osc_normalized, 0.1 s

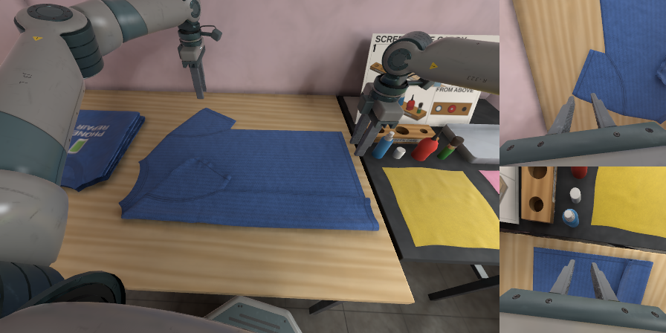R 647 -172 82, -1 0 -100, -98 -21 1, 40. L 777 378 100, 0 0 -100, -98 -21 0, 40. Base. Head 15 50. Camera 131 20 527, 62 17 -77, 26 -97 0

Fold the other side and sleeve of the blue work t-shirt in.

[0.070, 0.016, -0.009, 0.000, 0.000, 0.000, 0.38, 0.008, 0.008, -0.036, 0.000, 0.000, 0.000, 0.37, 0.000, 0.000, 0.000, 0.000, 0.000]
